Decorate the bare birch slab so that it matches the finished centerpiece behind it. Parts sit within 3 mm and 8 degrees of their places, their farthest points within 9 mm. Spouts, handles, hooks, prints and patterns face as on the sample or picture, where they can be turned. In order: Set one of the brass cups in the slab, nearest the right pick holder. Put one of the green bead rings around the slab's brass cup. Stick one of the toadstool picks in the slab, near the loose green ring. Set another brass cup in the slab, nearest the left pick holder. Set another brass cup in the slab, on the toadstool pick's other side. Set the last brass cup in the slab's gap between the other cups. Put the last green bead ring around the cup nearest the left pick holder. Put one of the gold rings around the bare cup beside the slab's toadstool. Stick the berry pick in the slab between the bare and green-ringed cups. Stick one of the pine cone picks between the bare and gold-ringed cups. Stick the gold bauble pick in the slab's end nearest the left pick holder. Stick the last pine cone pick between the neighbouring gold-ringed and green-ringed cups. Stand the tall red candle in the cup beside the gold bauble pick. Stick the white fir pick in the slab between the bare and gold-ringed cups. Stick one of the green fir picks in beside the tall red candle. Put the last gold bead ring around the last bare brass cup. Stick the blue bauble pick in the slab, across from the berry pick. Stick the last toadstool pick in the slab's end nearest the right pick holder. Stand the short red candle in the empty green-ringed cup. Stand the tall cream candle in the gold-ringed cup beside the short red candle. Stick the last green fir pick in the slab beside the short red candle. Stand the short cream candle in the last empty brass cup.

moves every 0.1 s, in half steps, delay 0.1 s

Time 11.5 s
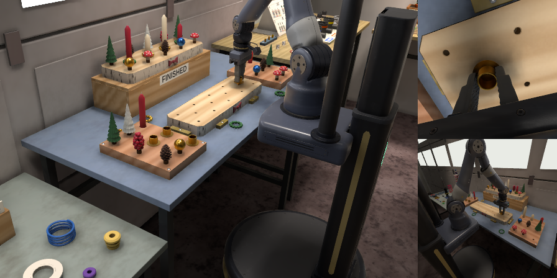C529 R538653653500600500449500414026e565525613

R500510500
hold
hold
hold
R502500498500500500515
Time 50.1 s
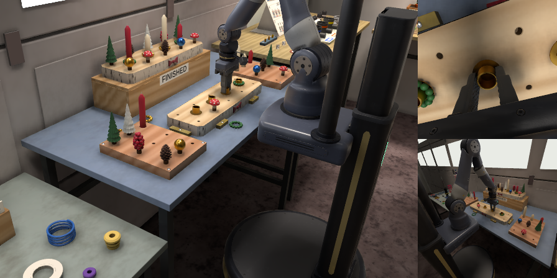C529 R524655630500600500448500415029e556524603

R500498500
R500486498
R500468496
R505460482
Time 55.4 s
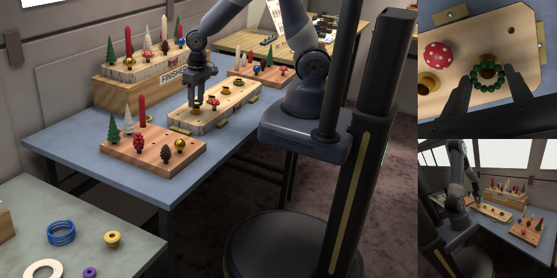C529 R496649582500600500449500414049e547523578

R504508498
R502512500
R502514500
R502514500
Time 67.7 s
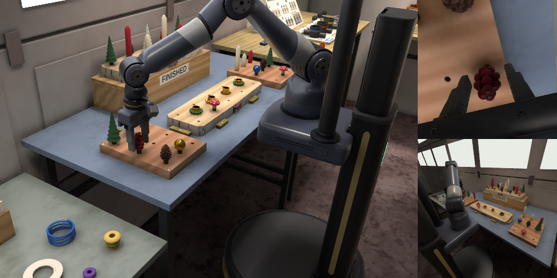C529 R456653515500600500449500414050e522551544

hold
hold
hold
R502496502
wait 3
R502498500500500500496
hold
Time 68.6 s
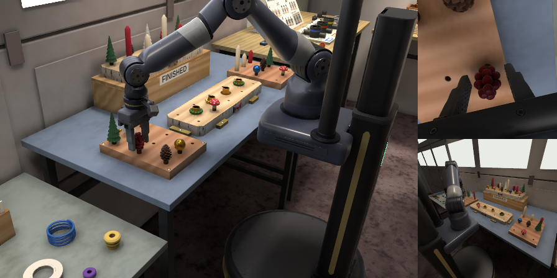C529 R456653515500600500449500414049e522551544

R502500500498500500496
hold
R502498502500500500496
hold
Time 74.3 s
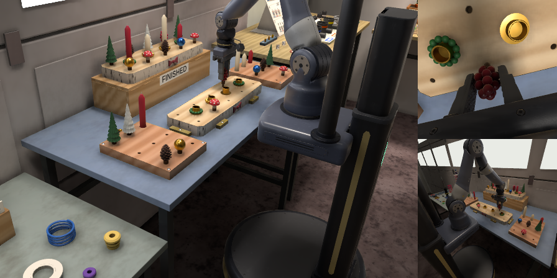C529 R522648647500600500448500414033e558525608

R502510500
hold
hold
R500500500500500500517
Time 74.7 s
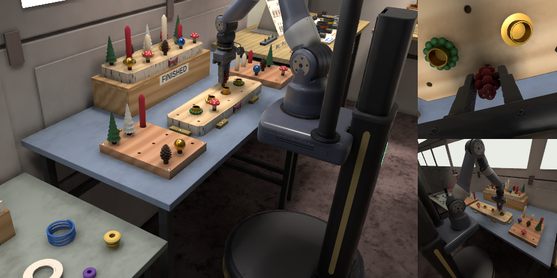C529 R522651647500600500449500414033e557526609

hold
hold
hold
hold
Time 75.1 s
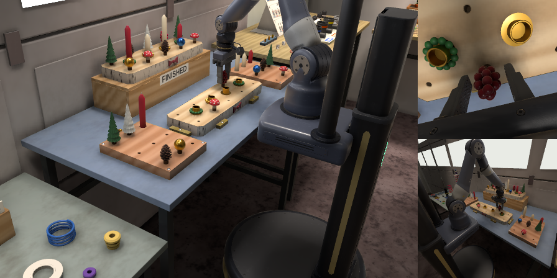C529 R522651647500600500448500414050e557526609

hold
R502486498
R502462500
R504444502500498502500
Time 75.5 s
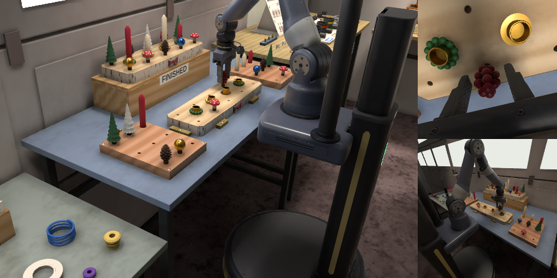C529 R522648647500600500449500414050e559525607

R508436508
R521446523500494500500
R540464546500488498500
R555480565500482500500
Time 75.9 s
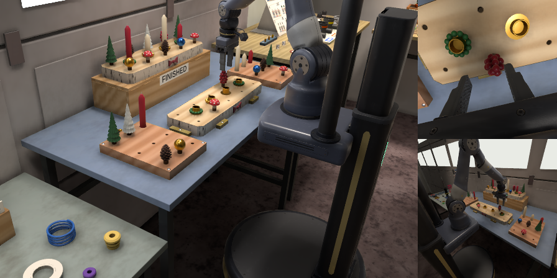C529 R525637651500600500452500412050e564521604

R565490575500480500500
R568496579500480500500
R570500581500480500500
R570502581500480500500
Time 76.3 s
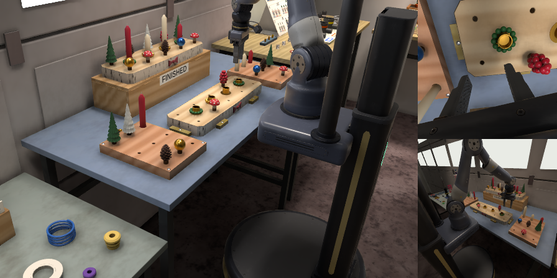C529 R538635667499600499465499406050e569522610

R568504581500478498500
R568506581502478498500
R568508581502478500500
R568510579502480500500
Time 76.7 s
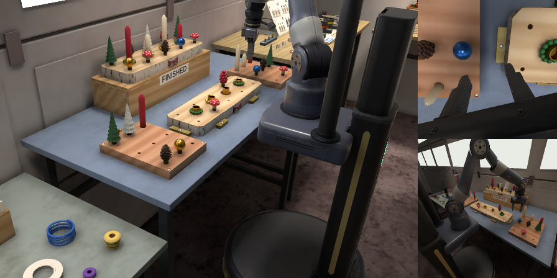C529 R555637688499600500483499401050e575528623

R566514577500480498500
R561520571500482498500
R551528558502484500500
R534540540502490500500
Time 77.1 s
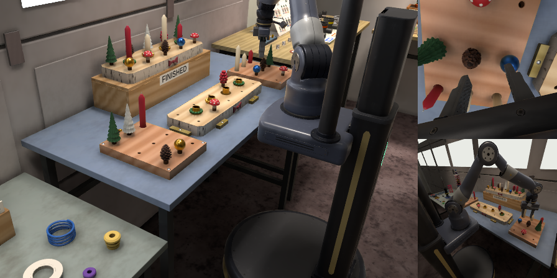C529 R568641703500600499497499400050e580536634

R517558519
R504562504500498500500
R500548498
R500528498
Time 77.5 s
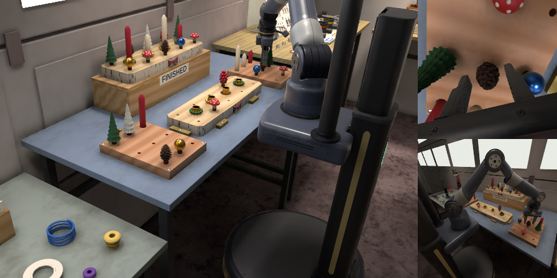C529 R570652706500600499499499400050e580541640

R500512498
hold
R500498498
hold
hold
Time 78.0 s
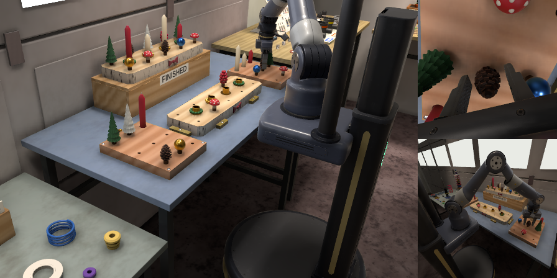C529 R570655706500600499499499400050e580543641

R500498498502500500496
hold
R500498498500500500496
hold
R500500500500500500496
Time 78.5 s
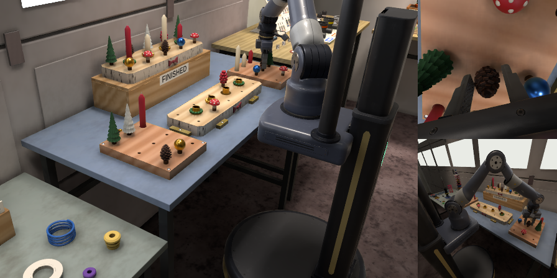C529 R570654706500600500499500400042e580543641

hold
R500498498500500500496
R502498498
R502498498500500500496
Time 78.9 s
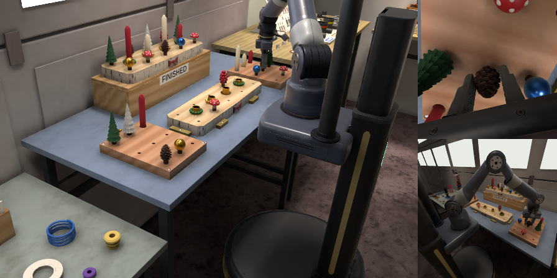C529 R570655706500600500499500400035e580543641

hold
R500496498
R500478498
R498456498
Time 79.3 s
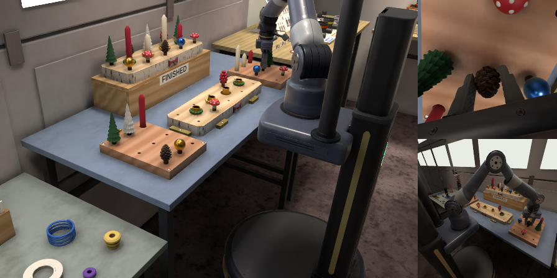C529 R570654706500600500499500400035e580542640

R496432494
R493416482
R482420459
R471438437
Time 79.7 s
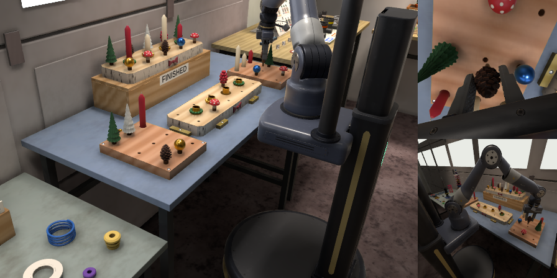C529 R569641704500600500499500400035e580536635

R462460418
R458480410
R454496406
R455504404
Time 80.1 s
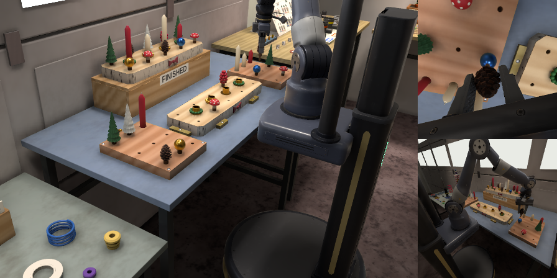C529 R560632686500600500499500400035e578524617

R455506402
R457506404
R457506404
R456508406
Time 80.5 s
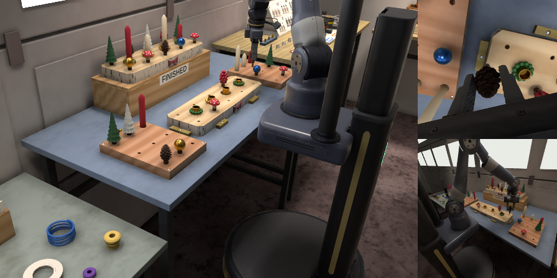C529 R551633665500600500499500400035e576519605

R455508404
R455508404
R455508404
R454510406
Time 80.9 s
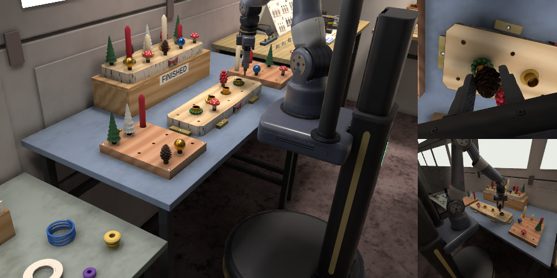C529 R541635644500600500499500400035e575516595

R456514406
R456516408
R458520410
R462524418
